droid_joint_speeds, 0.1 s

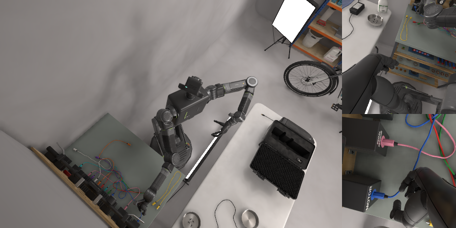R joints 53 10 69 65 -46 -72 120, 478 -658 53, 72 -32 -62, -69 -17 -71, 10, tips 18 29 106, 18 65 108, 6 43 74, -10 40 67, -21 39 59. L joints -54 108 47 133 132 -45 16, 237 134 257, -63 -41 -66, -71 65 27, 96, tips 15 12 123, 21 -106 124, 4 -106 125, -13 -107 122, -28 -104 102. Torso joints 395. Base. Camera 539 -696 1720, -35 35 -87, 53 84 13

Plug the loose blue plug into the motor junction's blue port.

[0.01, -0.13, -0.02, 0.26, -0.02, -0.13, -0.08, 0.90, 0.000, 0.000, 0.000, 0.000, 0.000, 0.000, 0.000, 0.000, 0.000, 0.000, 0.000, 0.000, 0.000, 0.000, 0.000, 0.00, 0.00, 0.00, 0.00, 0.00, 0.00, 0.00, 0.00, 0.000, 0.000, 0.000, 0.000, 0.000, 0.000, 0.000, 0.000, 0.000, 0.000, 0.000, 0.000, 0.000, 0.000, 0.000, 0.000, 0.000, 0.000, 0.00]
